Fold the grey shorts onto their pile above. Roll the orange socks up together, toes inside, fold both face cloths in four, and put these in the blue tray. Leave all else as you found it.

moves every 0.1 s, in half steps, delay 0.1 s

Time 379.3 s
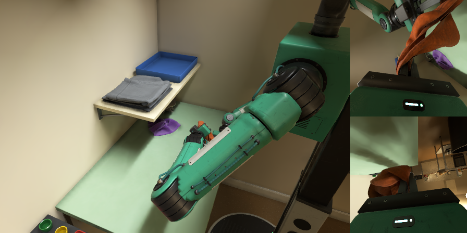C534 R559703467463550422590500457006e661643544 L539668486526527593432574498004e505624349

hold
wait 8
R503500499500500500540
R503500499500500500540
R501498498500500500540
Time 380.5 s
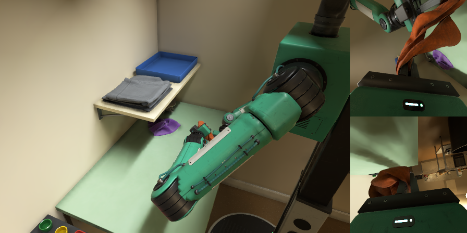C534 R559703467463550422590500457020e661643544 L539668486526527593432573498004e505624349

R501498498500500500528
hold
hold
hold
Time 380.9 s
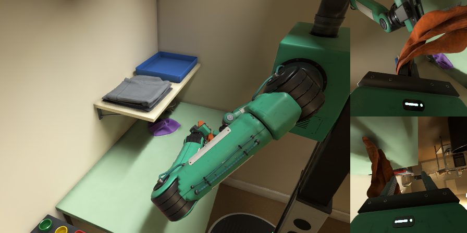C534 R559703467463550422590500457070e661643544 L539668486526527593432573498004e505624349

hold
R502498501
R507492511502504501500
R516486525503508499500
